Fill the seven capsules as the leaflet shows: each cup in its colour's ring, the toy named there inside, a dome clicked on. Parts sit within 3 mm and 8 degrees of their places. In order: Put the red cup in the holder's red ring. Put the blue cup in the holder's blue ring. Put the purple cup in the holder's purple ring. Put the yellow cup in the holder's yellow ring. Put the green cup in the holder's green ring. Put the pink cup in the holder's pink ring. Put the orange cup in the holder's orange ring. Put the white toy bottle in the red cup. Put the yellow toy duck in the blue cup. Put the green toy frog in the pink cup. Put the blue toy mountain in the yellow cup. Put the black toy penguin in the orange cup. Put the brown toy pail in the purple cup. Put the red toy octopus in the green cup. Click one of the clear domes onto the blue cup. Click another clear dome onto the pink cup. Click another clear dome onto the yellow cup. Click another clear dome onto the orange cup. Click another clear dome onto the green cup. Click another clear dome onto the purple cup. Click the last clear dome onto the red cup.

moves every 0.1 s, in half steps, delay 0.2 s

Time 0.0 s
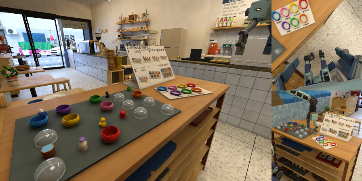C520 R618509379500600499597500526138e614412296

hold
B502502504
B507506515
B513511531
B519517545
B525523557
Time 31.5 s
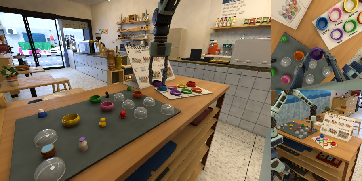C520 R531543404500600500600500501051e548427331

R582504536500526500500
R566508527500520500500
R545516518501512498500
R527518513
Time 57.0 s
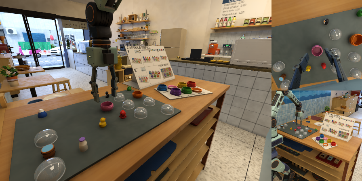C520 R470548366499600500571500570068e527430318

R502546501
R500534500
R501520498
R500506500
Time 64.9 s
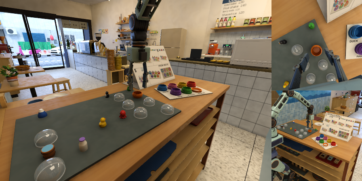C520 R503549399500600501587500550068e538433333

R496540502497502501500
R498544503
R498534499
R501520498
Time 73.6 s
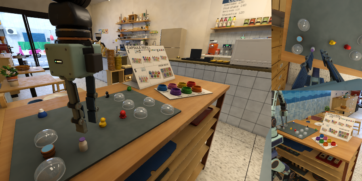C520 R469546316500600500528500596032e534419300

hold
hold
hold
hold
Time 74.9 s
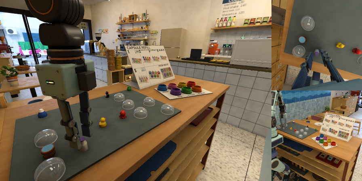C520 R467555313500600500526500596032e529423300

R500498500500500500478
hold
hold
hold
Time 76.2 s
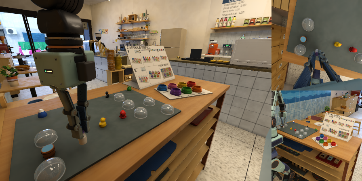C520 R467547314499600501527500596013e532421299

R569482573500524500500
R577494580501526498500
R577498580499524497500
R575498582499522497500
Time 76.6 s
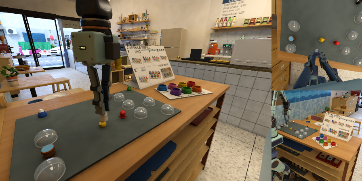C520 R479540325499600500538500593013e543415300

R577500580500522500500
R575498579502522501500
R577498580501520498500
R577500580501522498500
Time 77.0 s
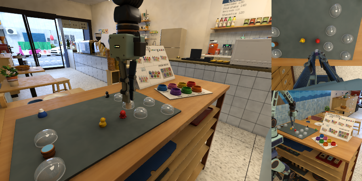C520 R497540345499600499555501583013e549414303

R577500580501522498500
R578498578501522498500
R575498579501522498500
R577500580501522498500
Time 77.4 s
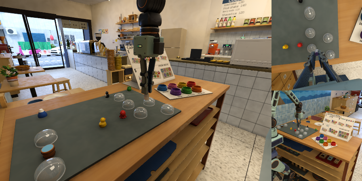C520 R511540361500600499566501575013e553414307

R575500579501522498500
R577500580501522498500
R577500580503522499500
R576498577502522501500
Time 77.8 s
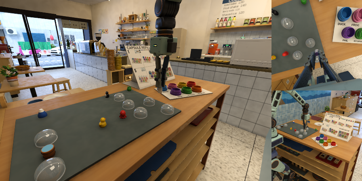C520 R530539381500600499579500561013e556416315

R578498578500522500500
R575500579501522498500
R578500581501522498500
R575498579503520499500
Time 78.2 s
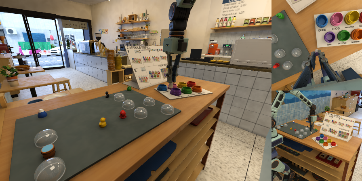C520 R546539398500600499588501547013e558420325

R575498579503520499500
R577500580501522498500
R577500580500522500500
R577500580502522501500
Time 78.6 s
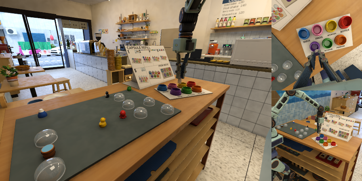C520 R562539416500600499595500532013e561427337

R576498577503522499500
R573500578503522499500
R575502579503524499500
R569506573503522499500
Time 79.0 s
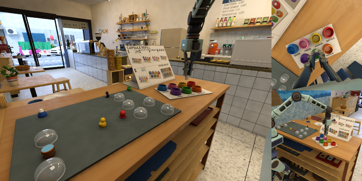C520 R579538434500600499599500515013e567439350

R560508562503520499500
R542514545503512499500
R524518528
R510510514
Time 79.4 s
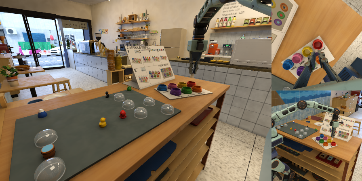C520 R593540449500600499600500499013e576456362

R502502504
hold
hold
hold
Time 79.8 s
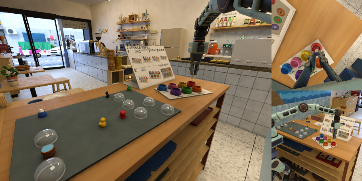C520 R595542451500600500600500499013e579462365

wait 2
R499520502
R496540502
R496546502
R496540502
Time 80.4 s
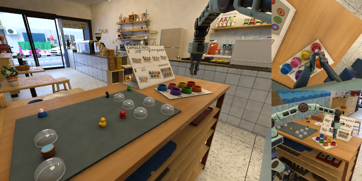C520 R595543451500600500600500499013e579463365

R499532502
R500528500500500500513
R500516500
R500506500
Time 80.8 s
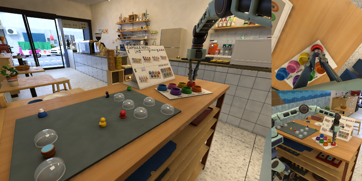C520 R594552452500600500600500499013e578466366

hold
hold
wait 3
R503500499
hold
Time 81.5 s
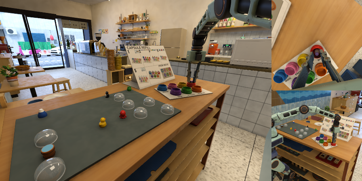C520 R594554452500600500600500499026e578467367

hold
hold
R493478493
R484462487500498500507
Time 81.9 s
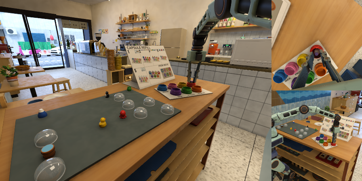C520 R594554452500600500600500499026e579467367

R471466476500490500500
R463484466500480500500e466442472
R458492462502470501500
R457494459502464501500
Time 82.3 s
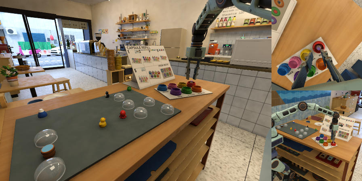C520 R590549448500600500600500505033e576460364

R452498456502462501500
R446498454502464501500
R444498451502464501500
R447498450502462501500
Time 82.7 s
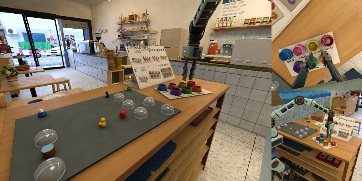C520 R580548438499600503595501531033e570447356

R444498451502462501500
R442498449502464501500
R441498448502464501500
R440498446500462500500
